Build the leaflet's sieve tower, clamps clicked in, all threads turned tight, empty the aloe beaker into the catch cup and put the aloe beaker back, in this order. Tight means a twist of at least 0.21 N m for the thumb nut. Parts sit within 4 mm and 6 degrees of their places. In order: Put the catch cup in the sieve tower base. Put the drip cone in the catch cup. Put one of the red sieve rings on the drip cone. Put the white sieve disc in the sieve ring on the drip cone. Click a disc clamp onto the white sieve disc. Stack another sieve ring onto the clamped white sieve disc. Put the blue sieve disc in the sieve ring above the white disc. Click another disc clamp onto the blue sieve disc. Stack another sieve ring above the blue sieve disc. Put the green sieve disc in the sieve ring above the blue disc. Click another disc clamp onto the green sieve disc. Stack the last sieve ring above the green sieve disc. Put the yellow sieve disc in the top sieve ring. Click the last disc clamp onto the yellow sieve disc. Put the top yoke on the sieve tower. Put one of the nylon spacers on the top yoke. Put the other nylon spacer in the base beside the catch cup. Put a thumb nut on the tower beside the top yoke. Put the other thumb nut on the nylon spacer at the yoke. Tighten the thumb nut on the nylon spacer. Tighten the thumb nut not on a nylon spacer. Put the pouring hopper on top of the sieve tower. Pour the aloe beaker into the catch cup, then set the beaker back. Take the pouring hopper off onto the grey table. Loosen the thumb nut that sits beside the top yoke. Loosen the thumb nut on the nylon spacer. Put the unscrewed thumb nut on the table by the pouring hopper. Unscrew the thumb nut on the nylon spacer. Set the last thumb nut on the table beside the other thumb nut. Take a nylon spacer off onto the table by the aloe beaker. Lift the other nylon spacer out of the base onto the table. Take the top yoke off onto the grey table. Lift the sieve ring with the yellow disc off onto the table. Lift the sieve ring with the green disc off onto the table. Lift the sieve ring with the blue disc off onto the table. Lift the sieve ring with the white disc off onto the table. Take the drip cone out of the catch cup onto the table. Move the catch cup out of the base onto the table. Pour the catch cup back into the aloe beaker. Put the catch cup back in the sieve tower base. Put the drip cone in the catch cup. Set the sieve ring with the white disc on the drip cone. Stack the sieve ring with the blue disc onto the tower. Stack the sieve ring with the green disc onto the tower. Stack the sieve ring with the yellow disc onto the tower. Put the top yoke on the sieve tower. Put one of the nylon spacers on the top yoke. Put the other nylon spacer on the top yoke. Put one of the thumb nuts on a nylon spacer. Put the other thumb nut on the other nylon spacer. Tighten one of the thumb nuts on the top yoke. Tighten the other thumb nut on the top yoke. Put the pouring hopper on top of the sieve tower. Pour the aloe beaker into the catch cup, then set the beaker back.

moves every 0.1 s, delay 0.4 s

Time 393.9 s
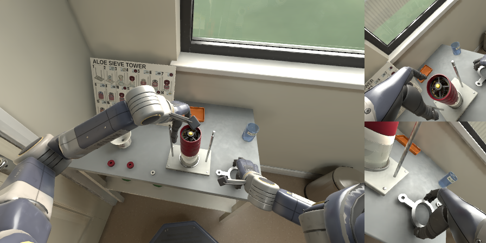C551 R555663312502600503516497599073t515503624i524591625m507592625r490543556l478542551e614593242 L500609334504600499454501411089t515507624i523407628m506399625r490460566l479461559e412591297 E495552

Li500498499
Li501493498
Li500498499
Li500493498
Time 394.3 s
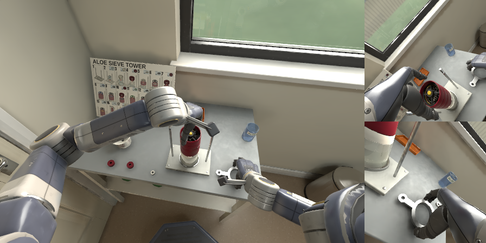C551 R555663312502600503516497599073t515503624i524591625m507592625r490543556l478542551e614593242 L506608331499600500451500413089t515507624i523407628m506399625r490460566l479461559e420587303 E495552

Li500498499
Li501493498
Rt500508500i500496500m500496499 L499502499i500498499
Rt500501500i500499500m500499500e502497505 L499508499i501493498e496503498
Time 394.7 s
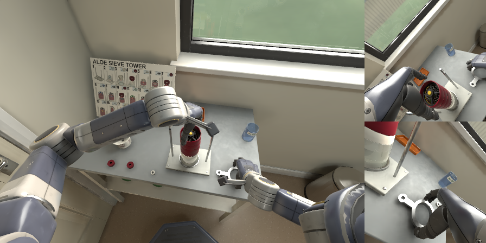C551 R555663312502600503516497599073t515503624i524591625m507592625r490543556l478542551e614593242 L506608331500600500451500413089t515507624i523407628m506399625r490460566l479461559e420587303 E495552

Rt500499500i500501500m500501500e504495508 L499513500i500498499e495505496
R500500499t500498500i500503500m500503500e504494509 L498513500i501493498e496506495
R500498499t500497500i500504500m500504500e504494509 L499510500i500498499
R499496499t500493500i500506500m500506500r500499501l500499501e504494510 L499505499i500493498
